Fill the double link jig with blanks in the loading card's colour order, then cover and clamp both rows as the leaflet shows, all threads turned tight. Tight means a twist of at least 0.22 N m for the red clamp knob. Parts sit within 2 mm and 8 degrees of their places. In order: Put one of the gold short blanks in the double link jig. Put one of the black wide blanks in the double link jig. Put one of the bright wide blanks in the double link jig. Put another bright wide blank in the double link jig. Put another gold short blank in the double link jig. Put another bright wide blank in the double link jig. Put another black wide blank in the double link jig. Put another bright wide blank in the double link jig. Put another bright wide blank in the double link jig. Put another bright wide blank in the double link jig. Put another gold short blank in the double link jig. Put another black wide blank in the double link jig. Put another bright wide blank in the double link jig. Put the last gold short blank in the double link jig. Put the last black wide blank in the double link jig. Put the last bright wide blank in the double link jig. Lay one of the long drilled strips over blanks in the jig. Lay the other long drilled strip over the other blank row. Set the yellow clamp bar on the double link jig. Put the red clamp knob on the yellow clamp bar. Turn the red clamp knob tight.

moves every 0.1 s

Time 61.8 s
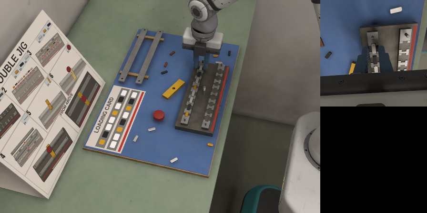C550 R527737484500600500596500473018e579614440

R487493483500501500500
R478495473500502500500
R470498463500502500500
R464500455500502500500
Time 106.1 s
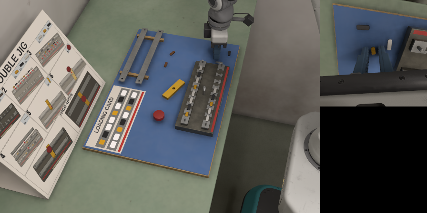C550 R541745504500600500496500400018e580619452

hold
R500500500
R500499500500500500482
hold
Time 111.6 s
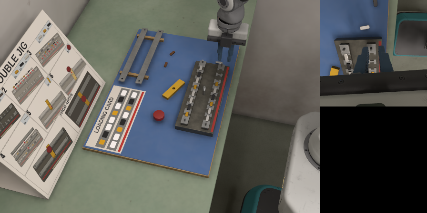C550 R546732489500600499598500479018e590609436

R517505546501497500500
R515510541500497500500
R512514532
R508515521501498500500
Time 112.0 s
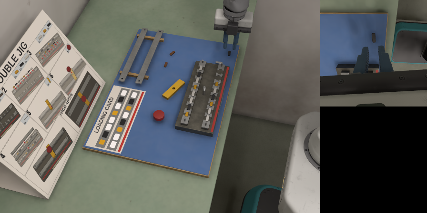C550 R552737505500600499598500482018e589613447

R504511511
hold
R500501502
hold
hold
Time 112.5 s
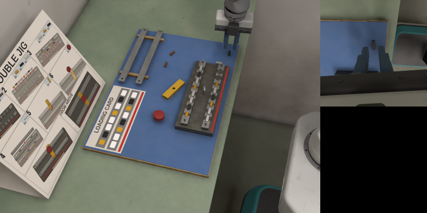C550 R552739507500600500599500483018e588615450

R500508499
R500515499
R500516500
R500511500
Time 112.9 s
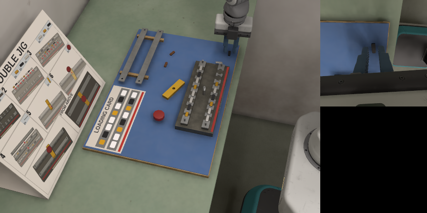C550 R552743507500600500599500483018e587617452

R500506500
R500503500
hold
hold
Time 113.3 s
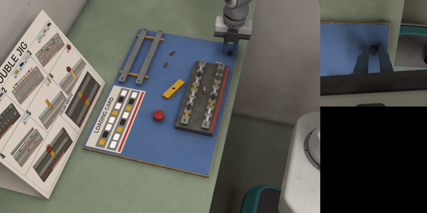C550 R552745507500600500599500483018e586617453

R500500500500500499482
hold
hold
hold
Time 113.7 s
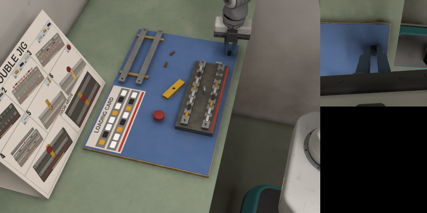C550 R552745507500600500599500483008e586617453

hold
hold
hold
R500496500
R500492500
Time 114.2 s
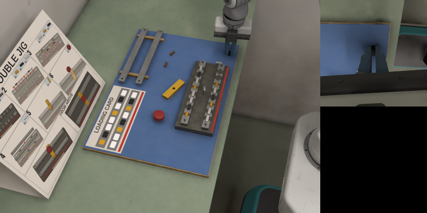C550 R552745507500600500599500483007e586617453

R500486500
R500483500
R500487500
hold
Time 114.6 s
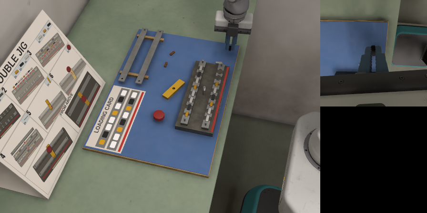C550 R552739507500600500599500483007e588615450

R500499500
hold
R500498499
R498494495500501501500
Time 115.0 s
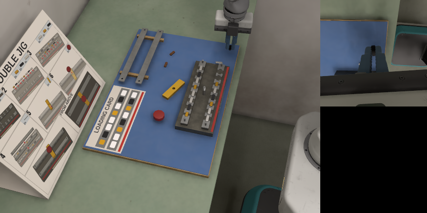C550 R552738506500600500599500483007e588615450

R496489488
R491485475500502500500
R487484464500503500500
R483488455499504500500
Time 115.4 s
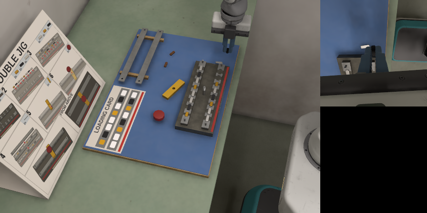C550 R548732495500600501598500480007e590611442

R482493450499504500500
R482499452499504500500
R484503458499503500500
R489508470499502500500
